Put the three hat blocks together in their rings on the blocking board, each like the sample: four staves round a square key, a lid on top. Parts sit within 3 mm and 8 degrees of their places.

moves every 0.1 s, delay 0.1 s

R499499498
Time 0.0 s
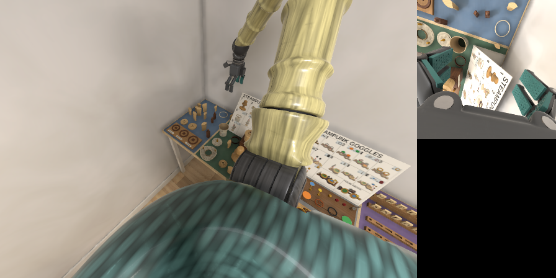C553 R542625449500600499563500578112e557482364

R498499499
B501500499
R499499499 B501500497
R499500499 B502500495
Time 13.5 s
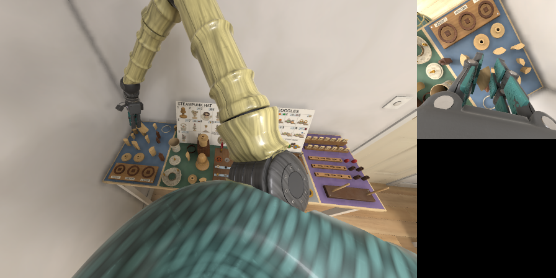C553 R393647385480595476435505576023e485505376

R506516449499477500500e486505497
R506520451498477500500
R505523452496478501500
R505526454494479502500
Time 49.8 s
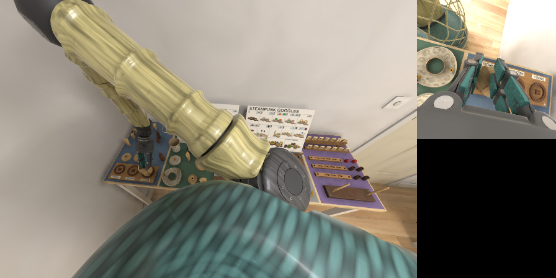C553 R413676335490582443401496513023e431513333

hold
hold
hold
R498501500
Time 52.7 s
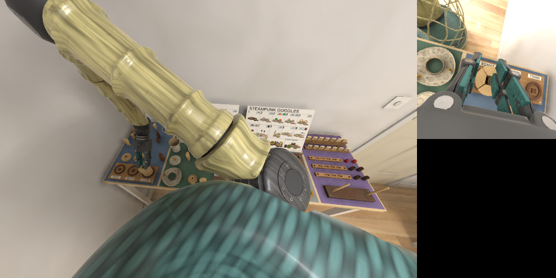C553 R411671336489582444401496513029e431511331

R501464499e510472485
R500478500
hold
R499500500
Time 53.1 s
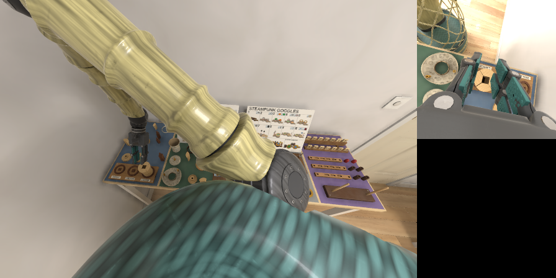C553 R411659336489582444401496513029e435500325

hold
hold
R500500499
R498502501501501501500
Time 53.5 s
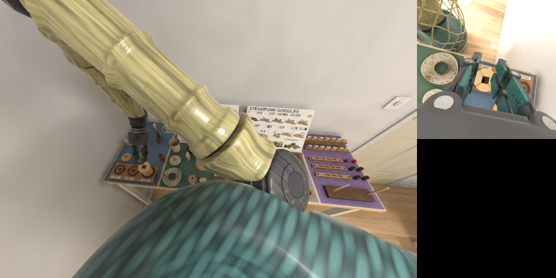C553 R411659336489582443401496513029e435500325

R494505503502502502500e505500508
R492507505504504503500e508500513
R490508507505506504500e509499515
R488508509506507505500e511499518
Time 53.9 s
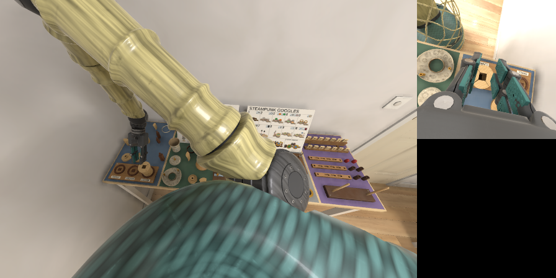C553 R408661337484584447402492517029e437500328

R486510511507509505500e514500521
R485510514508510505500e517500524
R486510516509511504500e519500526
R488509518510513503500e521500528
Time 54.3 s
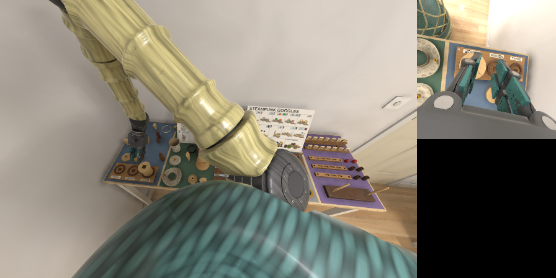C553 R402666343472587459406483528029e442500337

R491508519510514502500e523501529
R494506520510514501500e526502531
R499506520509514499500e528503532
R503504519508515496500e529504532
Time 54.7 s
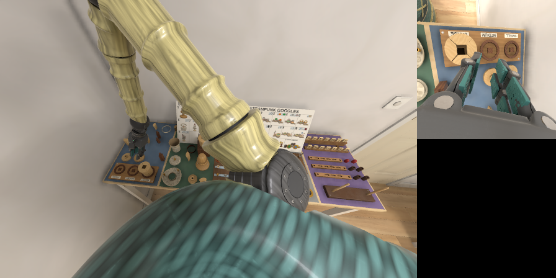C553 R399669351464591478413476543029e451501349

R507503517508515494500e530505531
R511501515507514493500e530506529
R515500513505513492500e531507528
R517498510503513491500e530507526
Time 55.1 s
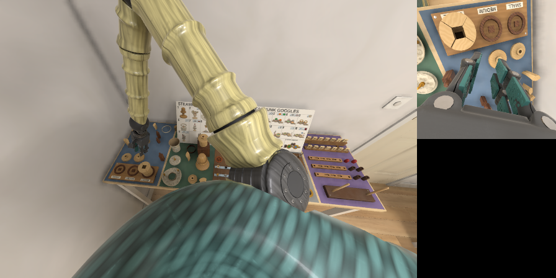C553 R402671357469595494421478557029e463503361

R520497507502511490500e527507523
R521496503501510489500e525507520
R520496500500508490500e523507518
R519495499500507490500e522508516
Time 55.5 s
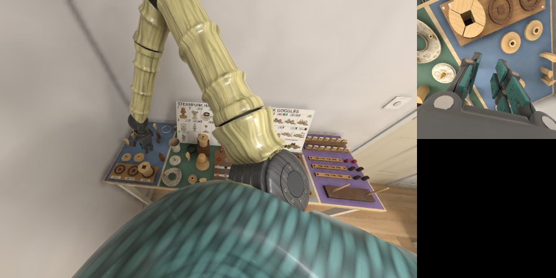C553 R410670361483598501429487569029e475506371

R518494498499506491500e520507514
R516494497498505492500e517506512
R512495497498503494500e513505509
R509496497499502495500e510505507
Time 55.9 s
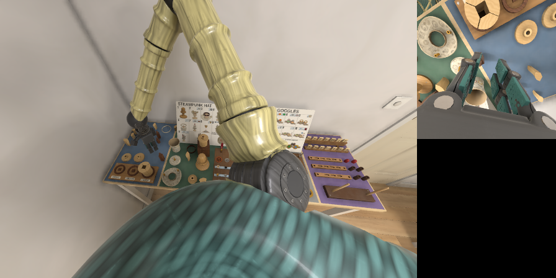C553 R418667360497600501435498576029e484509377

R506498498
R503499499500501498500
hold
hold
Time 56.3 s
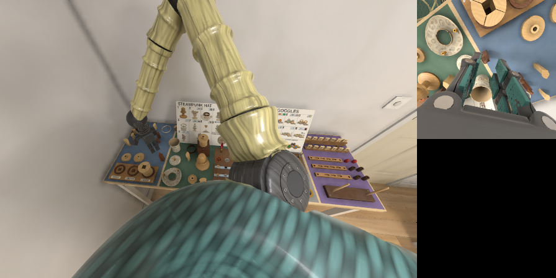C553 R421666359501600500436501577029e487510379

hold
R499510500
R499520499
R499524499
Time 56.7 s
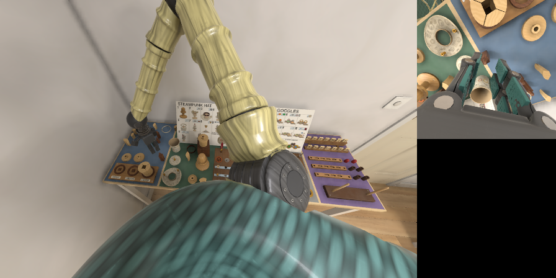C553 R420669359501600500436501577029e485510379

R498522499500500501500e490515503
R500514499e496511504
Re498504501
hold
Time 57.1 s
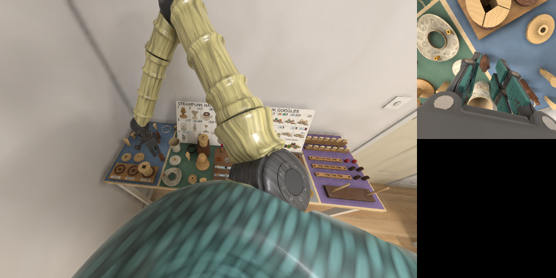C553 R420677359501600500437501577029e481516380

hold
hold
hold
R500507500
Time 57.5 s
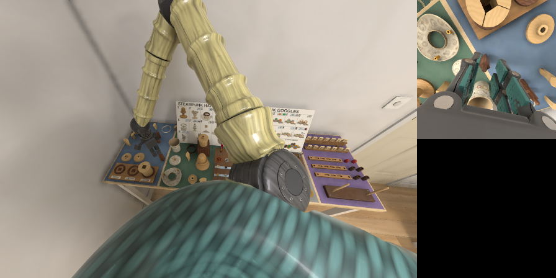C553 R420677359501600500437500577029e480516380

R499514499
R499518499
R499517500500499500500
R500514500
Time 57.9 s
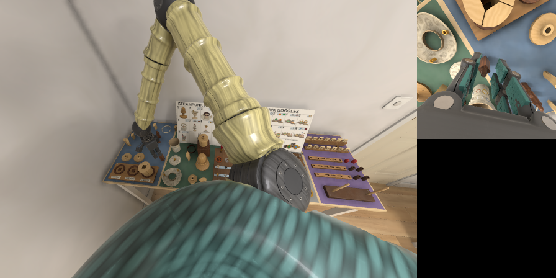C553 R420683359501600500436501577029e477519380

R500510499500500500500
R500505499
R500502500
hold
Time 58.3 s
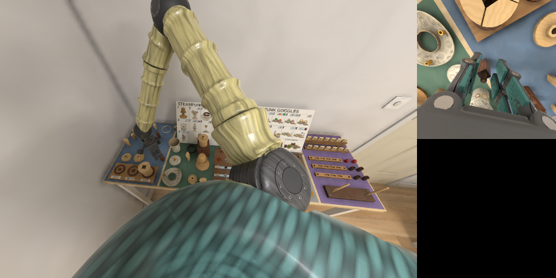C553 R420686359501600500436501577029e474523380

R501500500500500500478
hold
hold
hold
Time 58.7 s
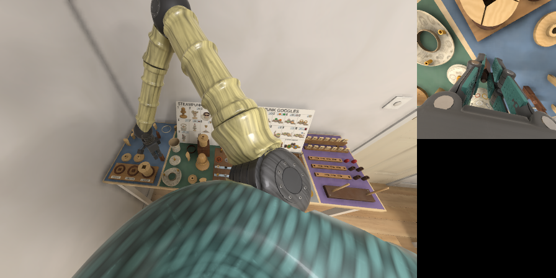C553 R420686359501600500436501577011e474523380

hold
hold
R500491500500500500496
R499481499e513489502
R498469496
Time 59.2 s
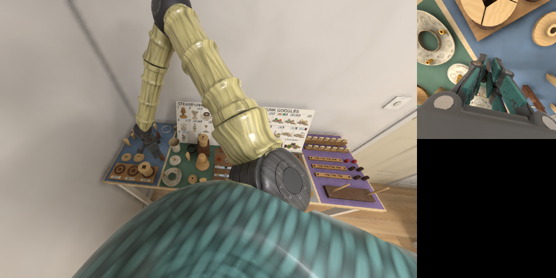C553 R420684359501600500436501577011e475522379

R496460493
R490455487e515473493
R484457479500499499500e508477491
R477466471
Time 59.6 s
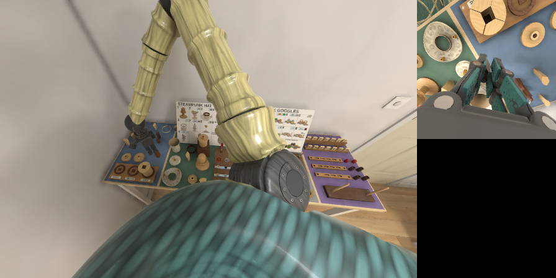C553 R417667355500600500436500577011e482512378

R473476465
R472488463500499500500
R473498465500498500500e472502484
R481507475e477509491
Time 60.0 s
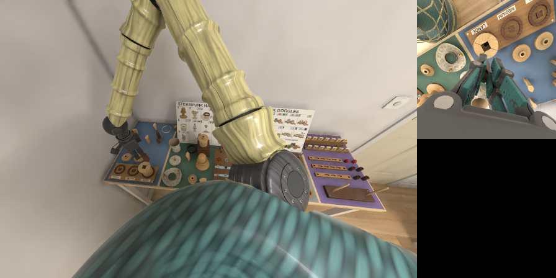C553 R408659343501600500435500576011e475505370

R489511487e483509495
R495508495e491505498
Re498502500
hold
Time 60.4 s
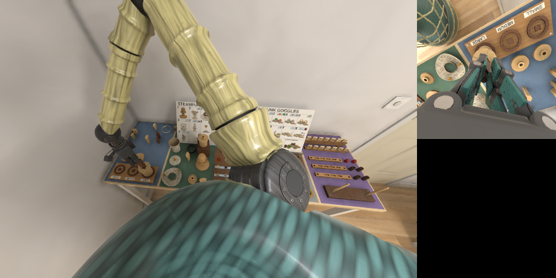C553 R402662335501600500434501575011e467508367

hold
R501502500
R501505500499501500500
R501507500
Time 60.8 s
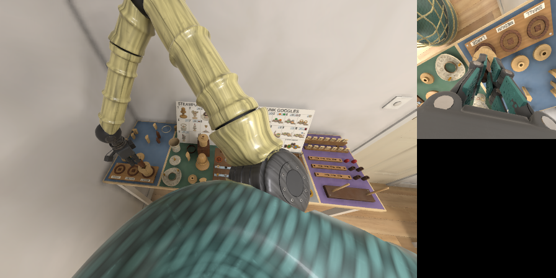C553 R402662335501600500434501575011e467508367

R500507500
R500508499
R500508499
R500510500
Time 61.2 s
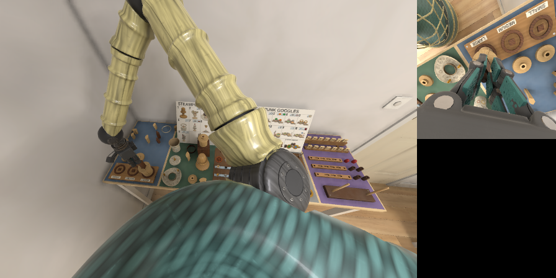C553 R402666335501600499435502576011e465510367

R500512500
R500513500
R500513500
R500514500
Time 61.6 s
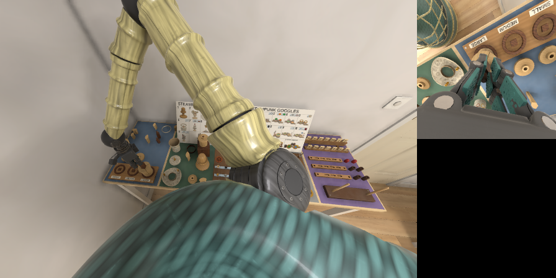C553 R402671335501600499435501576011e462513367

R499513500
R499513499
R500513499
R501513500e493510500
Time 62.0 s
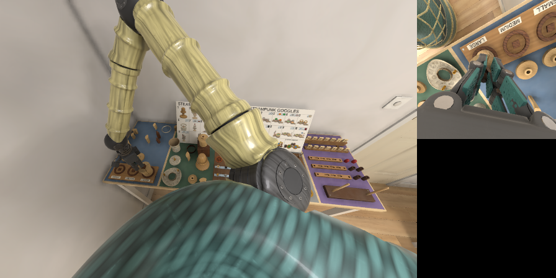C553 R402677335501600499435502576011e458516366

R500512500e494509500
R500510500e494508499
R500507500e496505499
R500503499e498503500
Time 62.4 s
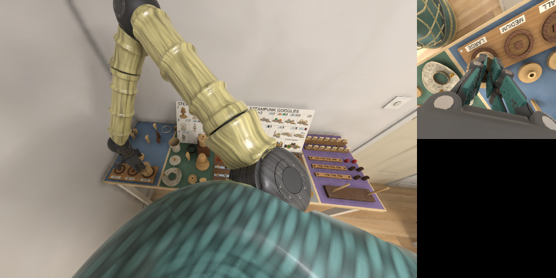C553 R402682335501600499435501576011e455520366

R500501499
hold
hold
R500500500
hold
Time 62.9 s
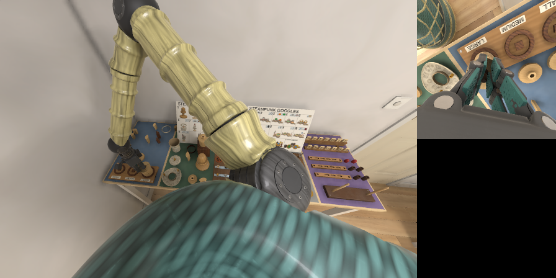C553 R402682335501600499435501576011e455521366

hold
hold
R500500500500500500514
R500500500500500500506
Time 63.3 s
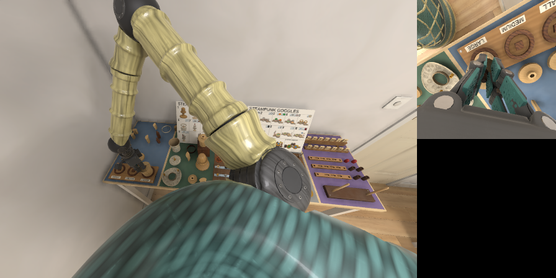C553 R402682335501600499435501576011e455521366

hold
hold
hold
hold
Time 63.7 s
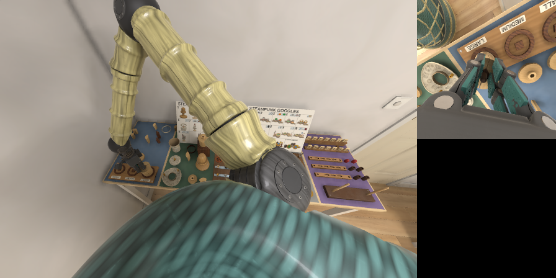C553 R402682335501600499435501576017e455521366

R500497499
R500490499
R500480500
R499468502500499500500
R494467509500496500524e523485509
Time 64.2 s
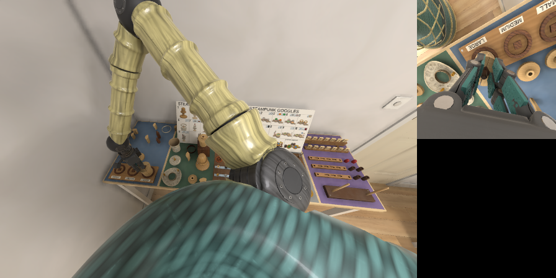C553 R402678335501600499435501576017e457517366

R485482523500492499500e520504517
R477502534500489499500e512523521
R474519538500488500500e503534520
R476528536500488500500e497538516
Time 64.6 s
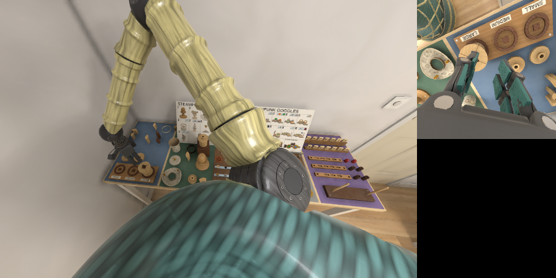C553 R396670344501600499427501568041e465518372

R477532532500488501500e494540513
R479533530500489501500e493539510
R481534528501490501500e492539508
R484531524501492501500
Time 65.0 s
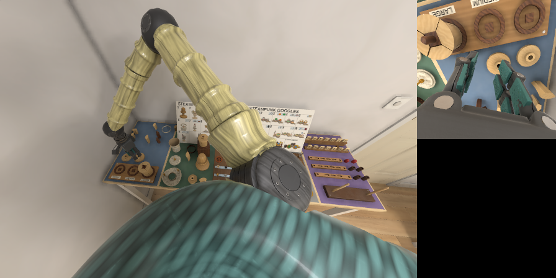C553 R386683358502600499416502555041e463535378

R489525516501495501500
R493516508501497501500
R497507502
hold
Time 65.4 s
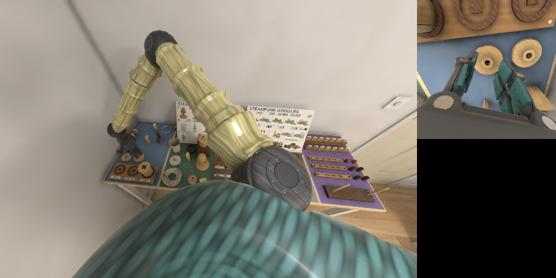C553 R381694366501600499412502547041e460547379

R500500500
hold
R500502500
R500509500
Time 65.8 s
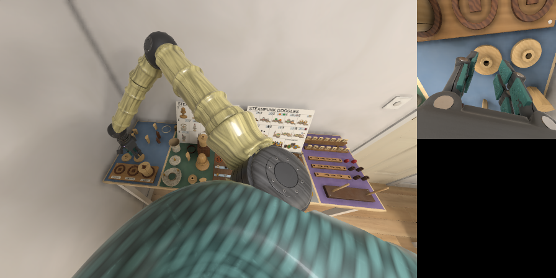C553 R381694366501600500412501547041e460547379

R500514500
R500516500
R500514500
R501512499
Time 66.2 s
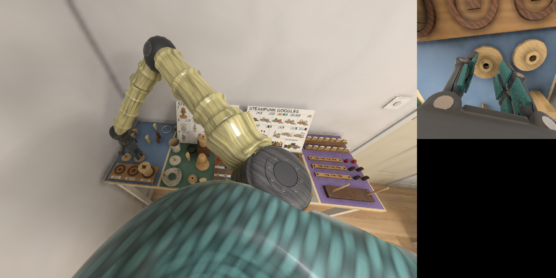C553 R381699366501600500412501547041e458550379

R500508499
hold
hold
R500499500500499500474
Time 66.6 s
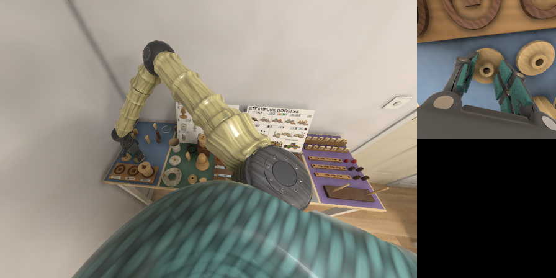C553 R381703366501600500412501547041e457553378

hold
hold
hold
hold
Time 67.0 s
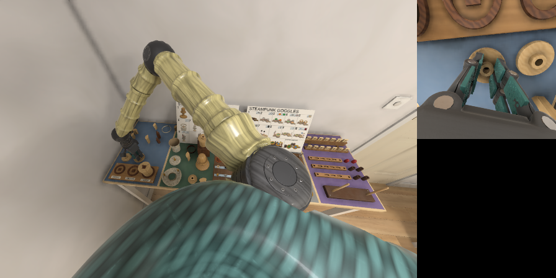C553 R381703366501600500411501546023e457553379

hold
R500492500500500500490e505497503
R500482499
R502469498
R505461495500498500500
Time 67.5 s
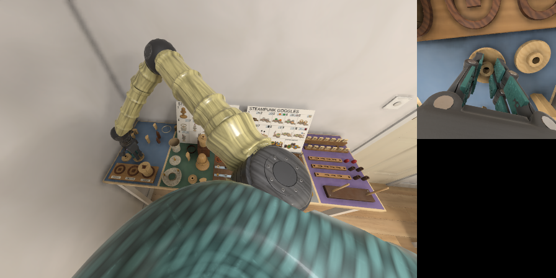C553 R381701366501600500411501546023e459551379

R510457488500495500500e517468503
R516458480499493499500
R522463474499490499500
R525468471499488499500
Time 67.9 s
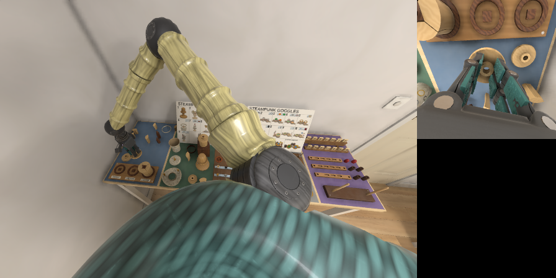C553 R385682361500600500409500541023e465536380

R528474467499487499500e516473499
R529479465499486499500e515477499
R529487465499486499500e510483498
R527496468499488499500
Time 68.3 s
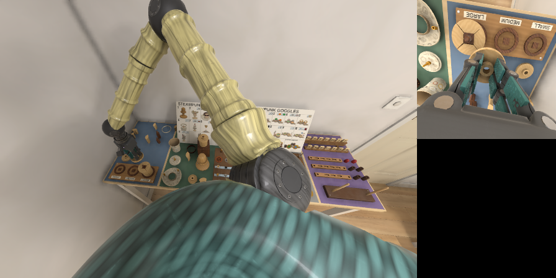C553 R397670348500600499403501522023e472523379

R518507478499492499500
R509513489499496499500
R502510496
hold
